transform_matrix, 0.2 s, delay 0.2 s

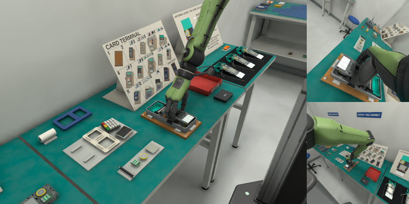R 221 -509 876, -2 0 -100, 99 -11 -2, 55, tips 15 12 125, 23 82 125, 6 82 125, -10 43 56. Base. Camera 898 -182 1443, -69 -45 -57, -54 84 0
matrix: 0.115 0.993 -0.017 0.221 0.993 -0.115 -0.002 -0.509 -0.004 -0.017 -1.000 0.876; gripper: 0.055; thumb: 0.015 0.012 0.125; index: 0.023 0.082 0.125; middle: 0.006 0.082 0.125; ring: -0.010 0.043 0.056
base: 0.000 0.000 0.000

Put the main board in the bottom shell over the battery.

matrix: 0.111 0.994 -0.018 0.220 0.994 -0.111 -0.002 -0.510 -0.004 -0.018 -1.000 0.873; gripper: 0.040; thumb: 0.016 0.026 0.123; index: 0.023 0.073 0.125; middle: 0.006 0.076 0.123
